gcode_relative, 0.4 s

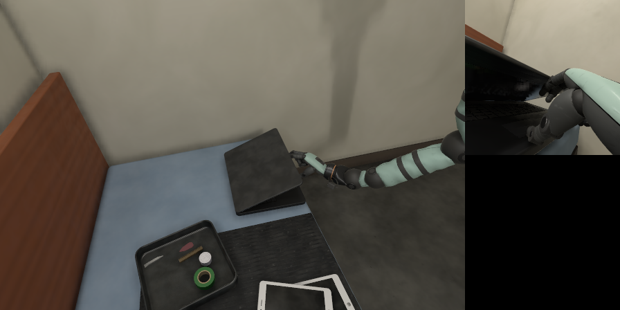R 440 6 53, 83 15 -54, 56 -38 74, 58, tips 16 13 125, 24 88 125, 5 84 125, -11 40 66, -27 38 59. Base. Camera 246 802 828, 38 -66 -65, -90 -42 -9

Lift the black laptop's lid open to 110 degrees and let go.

G91 G1 X4.2 Y-0.5 Z4.1 A-0.8 B0.0 C0.8 S96.0
M100 (thumb) 0.9 0.0 0.4
M100 (index) 1.3 9.8 -1.9
M100 (middle) 0.0 8.2 0.0
